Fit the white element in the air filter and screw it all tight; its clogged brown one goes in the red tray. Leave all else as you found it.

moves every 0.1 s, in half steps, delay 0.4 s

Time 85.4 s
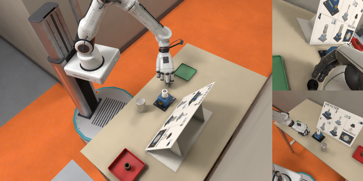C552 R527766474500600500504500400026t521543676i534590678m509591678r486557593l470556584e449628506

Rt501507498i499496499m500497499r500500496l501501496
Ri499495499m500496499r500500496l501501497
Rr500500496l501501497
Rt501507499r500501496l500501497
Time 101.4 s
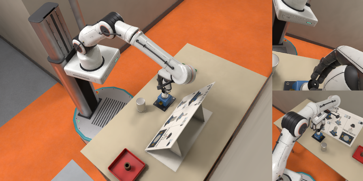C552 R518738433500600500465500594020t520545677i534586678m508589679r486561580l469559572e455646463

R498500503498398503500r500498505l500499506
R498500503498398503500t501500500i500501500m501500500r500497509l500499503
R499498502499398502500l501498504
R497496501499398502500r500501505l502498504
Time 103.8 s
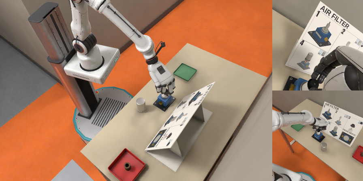C552 R517738433500600500556501417020t521546676i533587677m509588677r486557591l470556581e419616496

R503500499499602502500t501509498r499501496l500501497
R503500499499602502500t502510498r499501496l500501497
R501500498501602503500t503510498r499501497l500501497
R501500498501602503500r500502498l500501498
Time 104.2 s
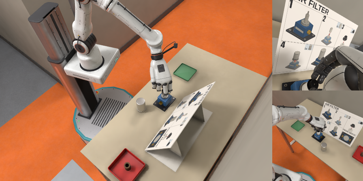C552 R518738434501600500501500400019t520545676i533586677m509587677r486558586l470557577e431620494

R502500497502602501500t504509498i500499500r500502498
R501500496502604501500
R499502494503602499500t504509498i499497500m500495498r499502499
R498502496503604499500m500494498
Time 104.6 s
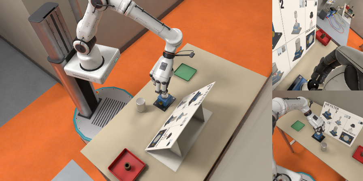C552 R518738434501600499439500421019t519546676i533586677m509587678r486558581l470558573e446628491

R498502496501604498500
R498502496501602498500
R498502496501602498500
R498502496501602498500
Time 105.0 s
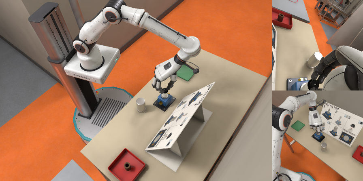C552 R518738434500600499401500486019t520547676i533586677m509588678r486560580l469559572e460641481

R497502498502598497500
R497502498502588497500
R497500498501554496500
R496500499501520496500
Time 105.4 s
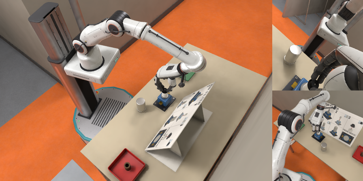C552 R518738433499600499426500567018t520547676i533586678m509588678r485561580l469559572e461650466

Rt504508498i500496499
hold
Rt503507498i500497499m500496498
R498498499501496498500t501502500i499499500m500499500
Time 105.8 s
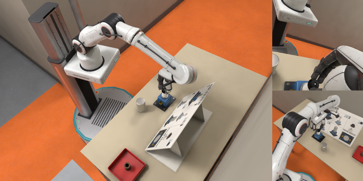C552 R518738433498600500467500595018t520547676i533586678m509588678r485561580l469559572e455647463

R498496499t500499500i499501500m500501500
R497496501500496500500t500499500i500502500m500502500
R497496501498490499500t500498500i500502500m500502500
R499498502498458499500t500498500i500502500m500503500
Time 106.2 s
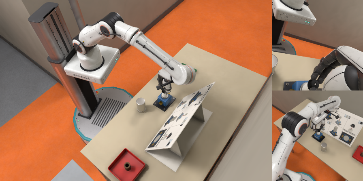C552 R518738433500600500469500595018t520547676i533585677m509588678r485561580l469559572e455646463

R500498500500424500500t500497500i500502500r500500501l500500501
R501500503502406501500i500502500r500500504l500499502
R501500503500400500500t501498500i501502500r500497508l501497507
R501500503499398502500r500498505l501498504
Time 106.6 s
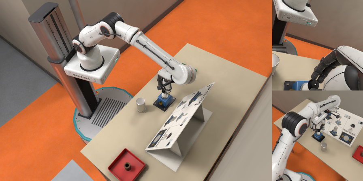C552 R518738433500600500464500593022t520545676i533588678m509590678r485561580l469559572e455647463

R498498503498396503500r501496506l501498507
R496498502498396503500i500501500r500498507l501499506
R496498502499396502500m500499499r500499506
R497498501499398502500
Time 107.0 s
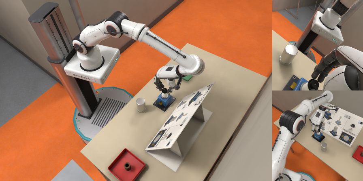C552 R518738433502600501416501554027t520542677i533590678m509592678r485560584l469557576e461649469

R499498502497398501500l500500501
R499496502497398501500
R496496502500398500500
R497498501500398500500
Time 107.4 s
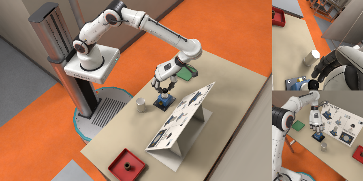C552 R518738433501600501402501478028t521542676i534591678m509592678r486557593l470555584e458640481

R497498501499398497500
R496498502499400497500
R493498503499404497500
R494498501499414497500
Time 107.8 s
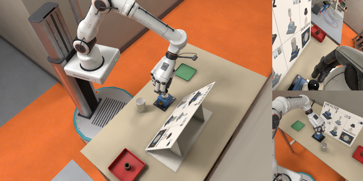C552 R518738433499600501445501416028t521542676i534592678m509591677r486557593l469555584e445627491

R496498502502430497500
R496498502502438497500
R497498501502450497500t500504500i500496500m500496500
R497498498501470496500t500510500i500491500m500491500
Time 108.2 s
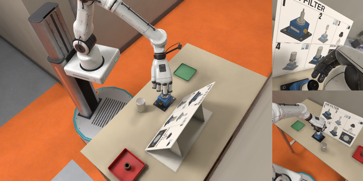C552 R518738433498600500525500403028t521542676i534592678m509591677r486557593l469555584e423617495

R498500499t500502500i499500500m501500500l501500500
R497500501501504498500t501505498i499500499m500499499r500500498l501500498
R499502502500518500500t501508497i499499499m500497498r500500496l501501496
R500500500500542500500t501507498r500500496
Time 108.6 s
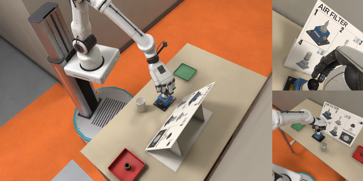C552 R518738434499600500563501422024t521544677i534589678m509589678r486557593l469555584e418616495

R500498500498562499500t501507498i500497499m500495498r500500496l501501496
R501498498497574501500r500500496l501501497
R501498498499586502500t501508498r500501496l501501497
R501498498499594502500i500498500r500501496l500501497
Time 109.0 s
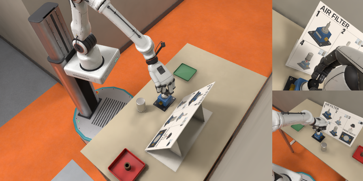C552 R518738434500600500560500420020t521546676i533588677m509589678r486557591l470556582e418616495

R501498498499600502500i500499500r500501496l500501497
R503500499499602502500r500501496l500501497
R501500498501602503500l500501497
R501500498501602503500t503510498r499501497
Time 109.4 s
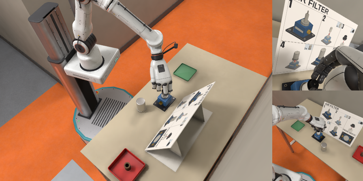C552 R518738434501600500510500401020t521546676i533586677m509588677r486557586l470557578e427618495

R502500497502602501500r499502498l500501498
R501500496502602501500
R499500497502604501500r500502499
R499500497501602498500
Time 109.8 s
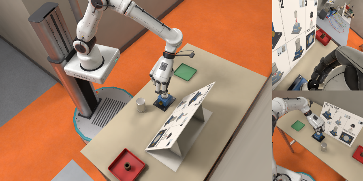C552 R518738434501600499431500427020t520545676i533586677m509588677r486558581l469559573e450631489

R498502496501602498500
R498502496501602498500
R498500496501604498500
R496500495501602498500
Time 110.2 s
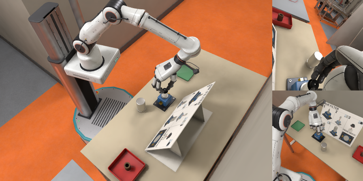C552 R518738434499600499401499486019t520547676i533587677m509589678r486560580l469560572e460642481

R495500497502598497500
R495500497501588496500t503508498m499494498
R496500499501556496500
R496498499
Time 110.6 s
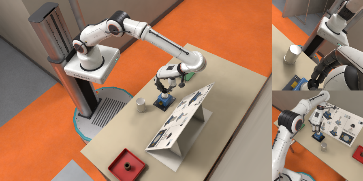C552 R518738433499600499419500559019t520547676i533587677m509589678r486561579l469560572e462650469

hold
R497500501501500498500
hold
hold
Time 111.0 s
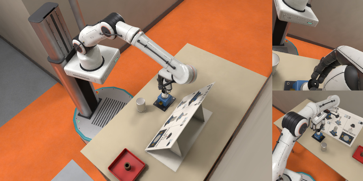C552 R518739433499600499468500595019t521547676i533587677m508588677r486561579l469560572e455647463

R496496499500498500500t502506499m500496499
R496494499500496500500t501502500i500499500m500499500
Rt500499500i500501500m500501500
R497496501500490500500t500499500i500502500
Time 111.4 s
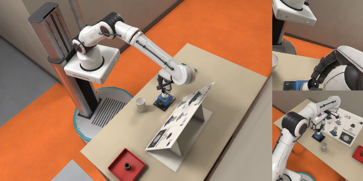C552 R518739433500600500468500595019t521547676i533587677m508588678r486561579l469560572e455647463

R497496501501458498500t500498500i500503500m500502500
R502498501501424498500i500502500m500502500
R501500503500408500500t500497500r500499502l500499502
R501502503499400502500t501497500i500501501r500495505l501496504
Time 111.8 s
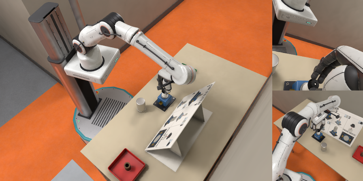C552 R518738433500600500466500594020t521546677i534587677m508589678r486561579l469560572e455647463

R499500502499398502500r500498508l500498506
R498500503498398503500m501500500r500499505l502497506
R498498503498396503500i500501500r500500503l501499508
R499498502499396502500r500500503
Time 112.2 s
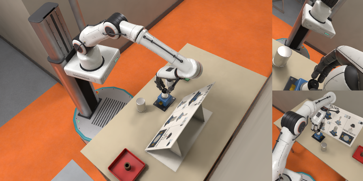C552 R518738433502600501427501568025t520544677i533590677m508591678r486560580l469559572e460649467

R497496501497398501500r500500503
R496496502497398501500r500500503
R498496503500398500500r500500503
R499498502500398500500r500500503
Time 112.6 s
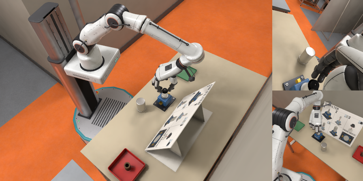C552 R518738433501600501400501498028t521542677i534591678m509591678r486557587l470555581e460643478

R497498501498398499500
R496498502499398497500
R496498502499400497500r500500501
R496498502499404497500
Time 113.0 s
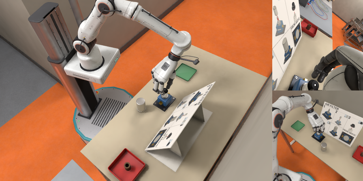C552 R518738433500600501430501429028t521542677i534592678m509591678r486557591l470555584e449630489

R496498502501414498500
R494496501502430497500
R497498501502438497500
R497498501501448496500t500505500i500495500m500495500
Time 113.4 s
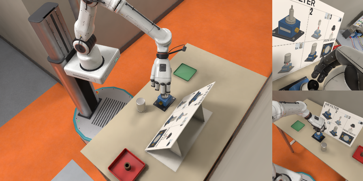C552 R518738433499600500508500400028t521542677i534592678m509591678r486557593l470555584e427618495

R498500499501470496500t500510500i500490500
Rt500505500i500495500m500495500
R497502501501504498500t500499500i500494500m500500499
R497504501500518500500t501513496i499494498m499493497r500500499l500500499
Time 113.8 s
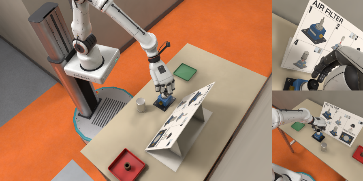C552 R518738434498600500558501418028t521542677i534591678m509591678r486557594l470555584e418616495

R497506501500542500500t503528490i498488495m499486494r500500496l501501497
R497504501500562500500t505541483i496482492m499480491l501501496
R497504501499574502500r500500496l501501496
R498504499499586502500i497484494r500500496l501501497
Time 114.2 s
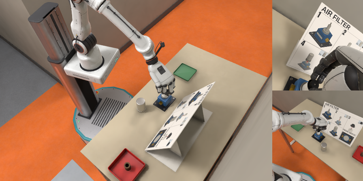C552 R518738433500600500563500422021t521545677i534585679m509588679r486557594l470555584e418616495

R498502499501598503500m498479491r500500496l501501497
R498502499501600503500t505539484r499501496l500501497
R499502497501604503500r499501496l500500497
R499502497502604501500r500501496l500501497
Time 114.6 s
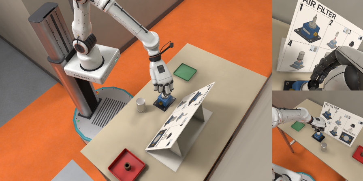C552 R518738434501600500528500404017t521547676i533583677m509588678r486557589l470557580e424617495

R499502497502604501500
R499502497502604501500m500480490r500501497l500501497
R498502496503606499500
R497502498504606498500r499502498
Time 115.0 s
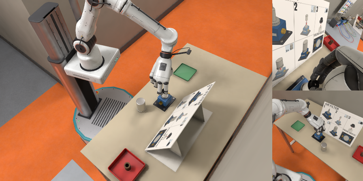C552 R518739434501600499447499415016t520547676i534583677m508587678r486558584l470558576e446628491

R497504498504606498500
R498504499501606498500
R498504499501604498500
R497502498502604497500
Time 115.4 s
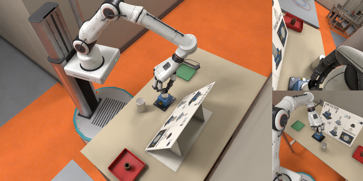C552 R518739433500600498405499468016t519548676i534583677m508588679r486558580l469559573e458639483

R497502498502598497500t508537485i496484494r500502499
R498502499499582497500
R497502501499566497500
R497502501501550496500
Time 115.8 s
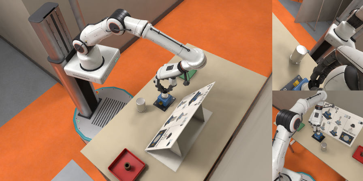C552 R518739433499600499415499553015t519548676i534583677m508587678r486560580l469559572e462651468

R499502502501534496500
R500502500499518497500t510537485m500479490
hold
R500502500499502497500
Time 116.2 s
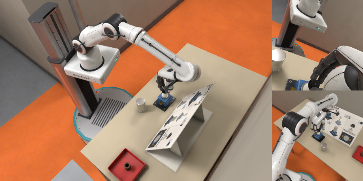C552 R518739433498600499453500588015t519548676i534583677m508587678r486561579l469559572e458649464

hold
hold
R499498502498500499500t507525492i497489496m499486494
R499492502498498499500t502506499i499497500m500497499
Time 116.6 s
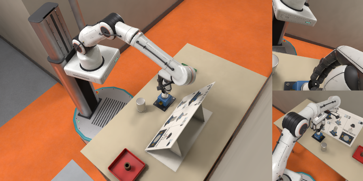C552 R518739433499600500468499595015t519548676i534583677m509588678r486561579l469559572e455647463

Rt500499500i500501500m500501500
R499494502498498499500t500499500i500501500m500502500
R499494502t500498499i500502499m500502499
R499496502500492500500t500498500m500503500
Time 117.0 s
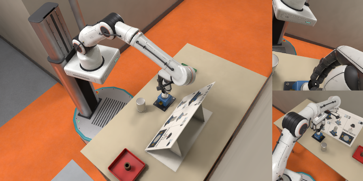C552 R518739433499600500467499595016t519548676i534583678m509588678r486561579l469559572e455647463

R498498499500460500500t501495500i500505500m500504500r500499502l500499502
R500502500500426500500t503500501i500501501m499498500r500497510l501497508
R501504503500438500500t503505500i500497500m499494499r500496514l501497512
R501504503499470502500t502505500
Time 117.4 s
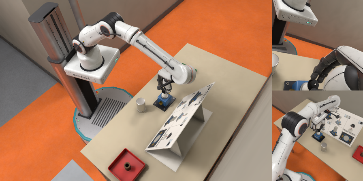C552 R518738433500600500464500593022t518545676i534586677m510591678r486561579l469559572e455647463

R496504499499494502500t501505500i499499500m500499500
R497506498499504502500t501509498i499495499m500495498l501500500
R497504498499510502500t502523492i498488496m500488495r500501496l501501497
R497502501500514500500t505536485i497482493m499481491r500500496l501501496
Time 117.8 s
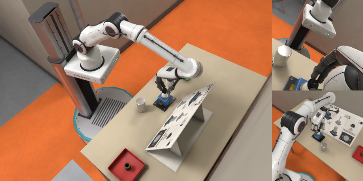C552 R518738433501600500432501573020t521546677i534587678m509589678r486557591l470556582e459649466

R497502501500528500500t505537484i497482493m499480490r500500496
R497502501500548500500t506537485m499479491r500500496l501501497
R499502502500552500500t509537485m499478490r500500496l501501497
R499502502499544497500r500501496l500501497
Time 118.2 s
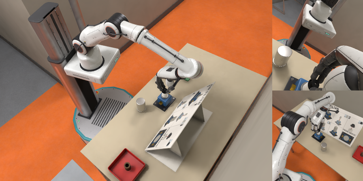C552 R518739433500600500434500575017t520548676i534585678m509589678r486558591l470556582e460650466

R499502502499528497500r500501496l500500497
Rt512537485r500501496l500501497
hold
Rt513537485r499501497l500501497
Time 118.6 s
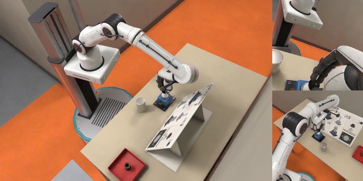C552 R518739433499600500460499592015t516549676i535583677m509589678r486557586l470558578e457649463

Rt512533487i496486495m499480491
R501502503498500499500t505516495i498494498m499491496r500501500l500500499
R499502504498498499500t499500500i500501500m499500500r501500502l500500502
R499500504498492499500t500499500m500501500
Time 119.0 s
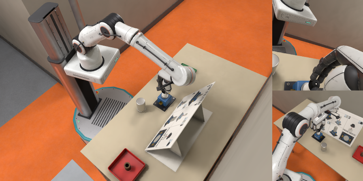C552 R518739433499600501468499595015t516549676i535582677m509589678r486558582l470559574e455647463

R499500504498484499500t500499500i500502500m500502500r500499501
R499500504500458500500t501498500i500502500m500503500
R499498504501428498500t500497500i500504500m500505500
R501498503500410500500t503489500i500511500m500509500r500499503l501498504
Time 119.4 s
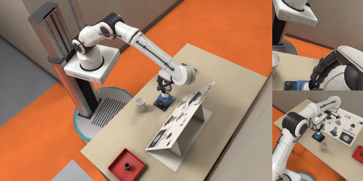C552 R518739433500600500464500593018t515547676i535584677m509589678r487559582l469559574e455647463

R499496502499408502500t504484500i499516501m500513500r500497504l500499504
R499480502499426502500t504483500i499518501m500515500r499499508l500500504
R496456502499448502500t502485501i499516501m500514500l500500502
R481448497498460503500m500508500r500501505l500500502
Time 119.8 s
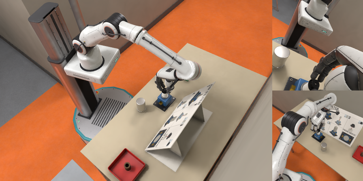C552 R518739433501600501432501573025t516544676i535587677m509594678r487558583l469559575e459649465

R463460490498464503500t501495500m500502500l500500502
R449478486499466502500r500501502l500500502
R442490483499466502500
R440496482501466503500l501499501
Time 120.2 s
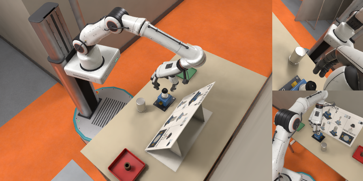C552 R517733433501600501405501532066t520523677i534609678m509612678r486556591l469558580e461647473

R440498482501466503500l501499501
R437498482499466502500
R439498484499466502500l500499501
R439498484499466502500
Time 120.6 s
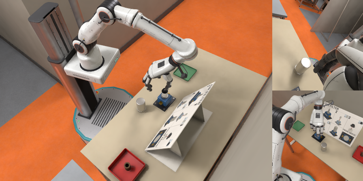C552 R507729430501600500400501506070t521521676i534612678m509612678r486557593l469558582e453637478

R439502484499466502500l501499501
R445514485499466502500l501499501
R451528487499466502500
R463544490499466502500
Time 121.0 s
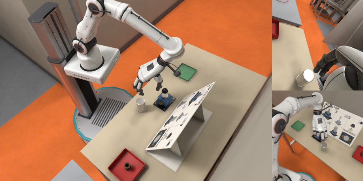C552 R494729426501600500402501480070t521521676i534612678m509612678r486557594l469556583e442628482

R479552496500466500500
R491540499500476500500
R496516502499488502500
hold
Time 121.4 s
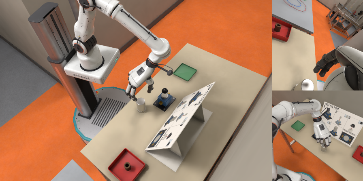C552 R484734422501600500411501455070t521521676i534612678m509612678r486557594l470555584e432622486

hold
R496518499
R496536499
R498542499
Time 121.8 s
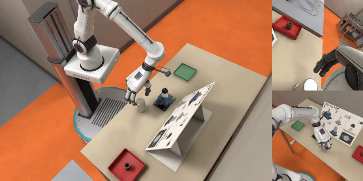C552 R482740422500600500418500442070t521521676i534612678m509612678r486557594l470555584e431621487

R498536499t500503500i500496500m500497500
R497532501i500498499m500499499
R496528502t501508499i500495499m500496499r500500498l500501498
R499516502t500504500i500495500m500495500r500499500l500500501
